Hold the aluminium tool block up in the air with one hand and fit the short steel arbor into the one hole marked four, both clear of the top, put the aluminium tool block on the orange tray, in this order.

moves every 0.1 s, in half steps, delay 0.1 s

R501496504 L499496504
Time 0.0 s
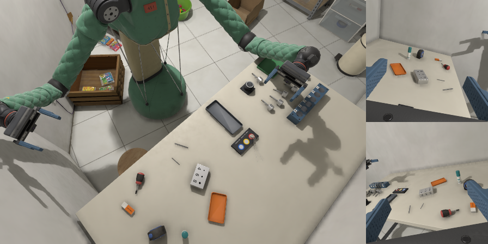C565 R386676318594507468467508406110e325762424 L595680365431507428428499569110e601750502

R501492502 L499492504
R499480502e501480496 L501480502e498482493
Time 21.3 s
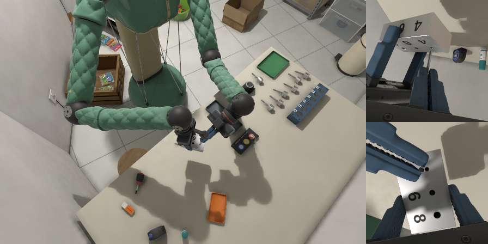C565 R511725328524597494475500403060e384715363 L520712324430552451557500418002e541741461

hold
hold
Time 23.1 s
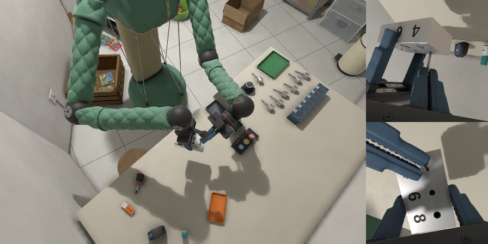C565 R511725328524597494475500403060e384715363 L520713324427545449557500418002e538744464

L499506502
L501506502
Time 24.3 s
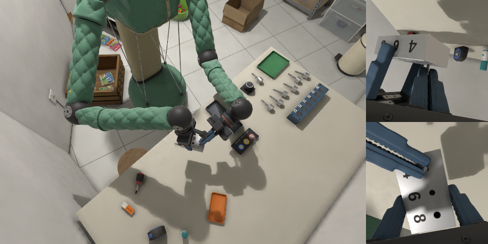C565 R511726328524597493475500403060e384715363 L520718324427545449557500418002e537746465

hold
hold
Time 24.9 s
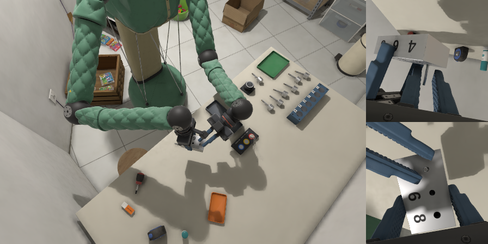C565 R511726328524597493475500403060e384715363 L520718324427545449557500418024e537746465

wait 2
L510492511
L522484520
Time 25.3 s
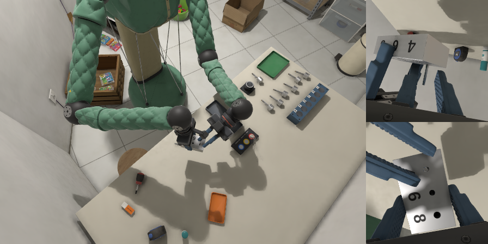C565 R511726328524597494475500403060e384715363 L520718324427545449557500418024e537746465

R501492502 L545474534
L560468547500496500500
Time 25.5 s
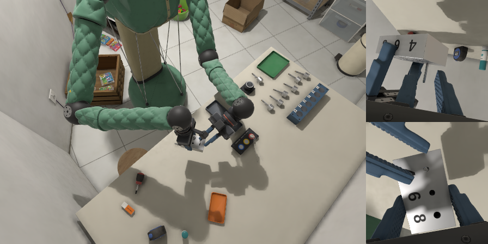C565 R511726328524597494475500403060e384715363 L522717325427545449557500418024e539746466

R502492499500504500500 L577464555500492500500
R502494492500510500500 L580462558500488500500
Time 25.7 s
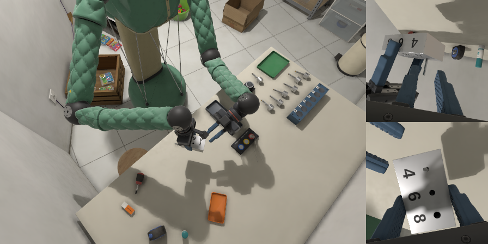C565 R511726328524597494475500403060e384715363 L529714330428545448558500419024e543746468

R505494483500520500500 L578464556500486500500e533506525
R509494473498528499500 L570468549500486500500e525506521
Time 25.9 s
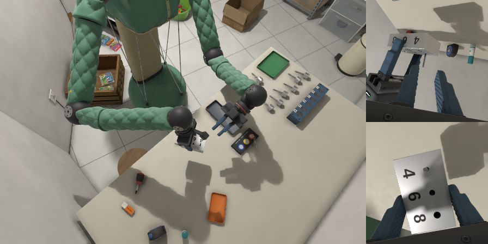C565 R512726327524597493472500404060e384715363 L537711335430545445562500421024e547748472

R511492468498534499500 L551474536500490500500
R511492466500538500500 L535482526500494500500
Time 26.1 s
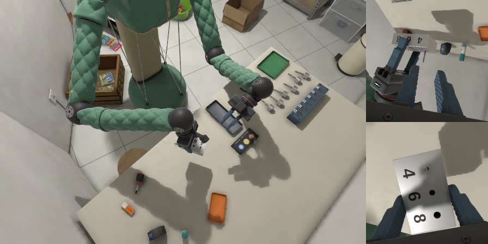C565 R512726324523597490463500407060e386716363 L545708340433545441566500425024e550749475

R511492466500538500500 L515490514
R511494466498536499500
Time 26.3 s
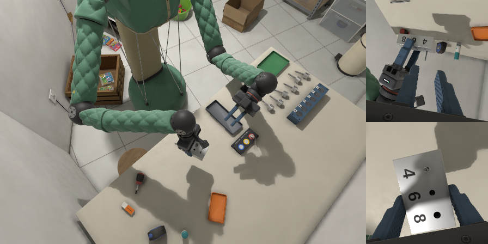C565 R513726320521597488450500413060e389716362 L549706343435546440568500426024e552749476

R511494466498538499500
R511494466498538499500
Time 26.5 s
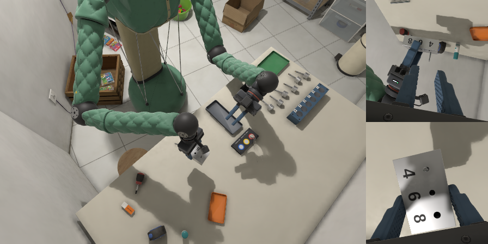C565 R514726316520597485439500421060e392716362 L550706343435546440568500426024e552750477

R511494466498538499500
R511496466498538499500
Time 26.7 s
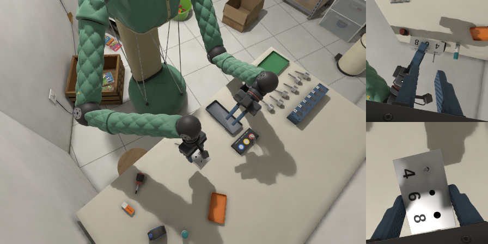C565 R516726312517597482429500430060e395717362 L549706343435546440568500426024e552749477

R512498468500536500500e536494495
R511500468500536500500e530480487
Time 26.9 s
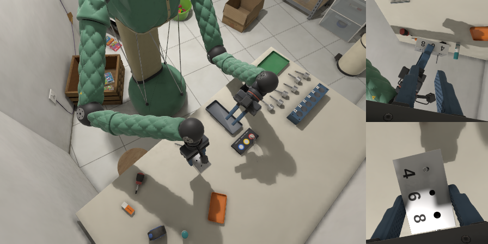C565 R517726308514597479420499440060e398717361 L549706343435546440568500426024e552749477

R509502465498538499500e530480487
R509502467498538499500e530480487
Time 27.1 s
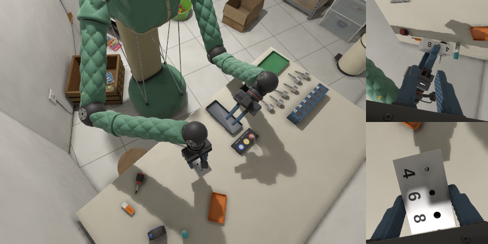C565 R518727304511597478412499452060e400715360 L549706343434546440568500426024e552749477

R510506470498536499500e530476487 L501496504
R511506468498536499500e534480490
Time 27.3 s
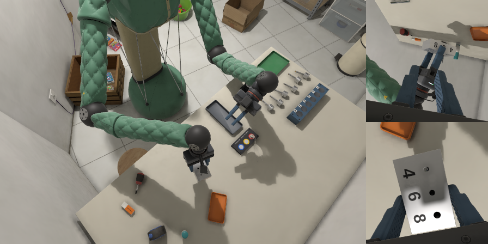C565 R519728300508597477406499465060e402713359 L549706343435546440568500426024e552749477

R511510468498538499500e537482491
R512512468500538500500e538478489
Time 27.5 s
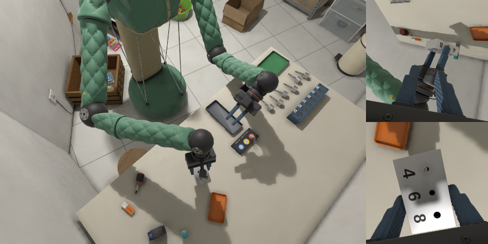C565 R519730296505597475403499477060e404710358 L550706343435546440568500426024e552749477

R511512468498536499500e541484492
R511512468498536499500e546494498
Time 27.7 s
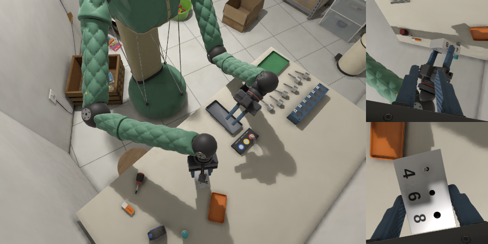C565 R521732293501597475400499491060e407708356 L550706343434546440568500426024e552749477

R508514471498536499500e544490497
R509510473500532500500e539478492
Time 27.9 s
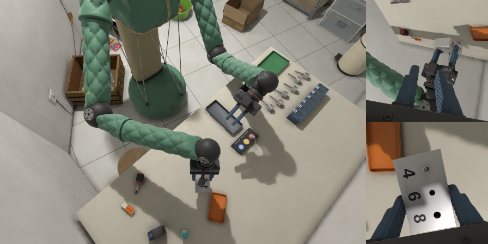C565 R522734289498597475400499504060e411707356 L550706343435546440568500426024e552749477

R507502481498522499500e533482494
R503500488498516499500e529494499
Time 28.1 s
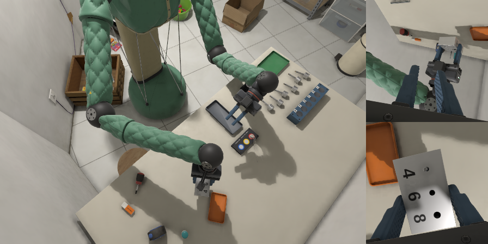C565 R522736285495597475401499516060e413705355 L550706343434546440568500426024e552749477

Re522498502
R499494502
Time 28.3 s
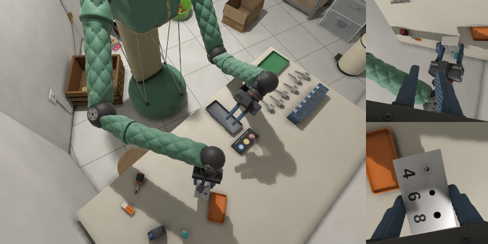C565 R523737284494597475403499523060e415704355 L550706343434546440568500426024e552749477

hold
hold
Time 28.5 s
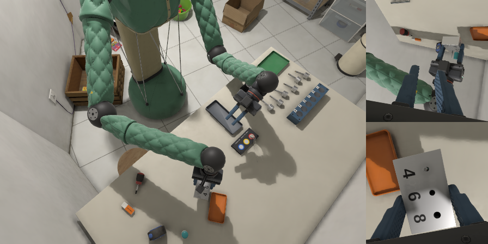C565 R523737283494597475403500523060e415704355 L549706343434546440568500426024e552749477

R510496494
R519498484
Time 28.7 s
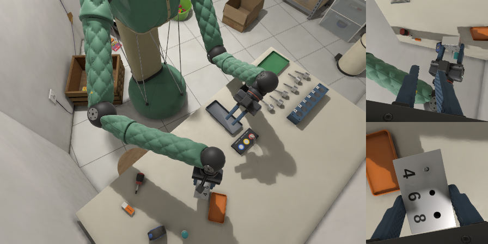C565 R523737283494597475403500523060e415704355 L549706343434546440568500426024e552749477

R534500465500498500500
R548502453
